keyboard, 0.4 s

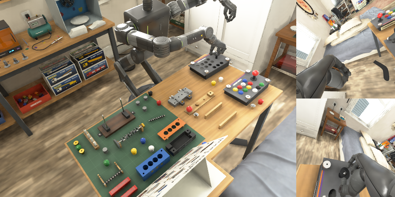R 380 860 1238, 0 100 1, 99 0 17, 19, tips 17 23 107, 17 70 108, 6 45 64, -10 42 57, -22 41 52. L 498 742 1482, 0 100 -1, -84 0 54, 0, tips 12 -44 121, 24 -47 125, 7 -54 126, -10 -42 61, -22 -40 55. Base. Camera 1735, -7 70 71, 99 10 0

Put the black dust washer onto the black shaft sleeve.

R> f3 x15 index 0 0 -1 ring 0 1 0
